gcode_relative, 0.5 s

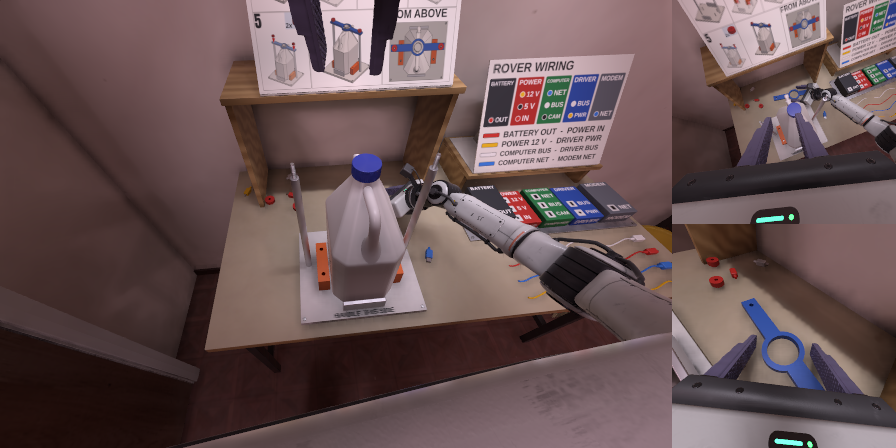R 676 -240 18, 63 43 -65, 56 -83 0, 98. L 402 -78 530, 55 -19 -81, -33 -94 0, 42. Base. Head -11 52. Camera 144 -15 614, 61 -12 -78, -20 -98 0

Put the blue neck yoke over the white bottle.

T1 G91 G1 X0.3 Y-0.1 Z1.1 A0.0 B0.0 C0.0 S65.1
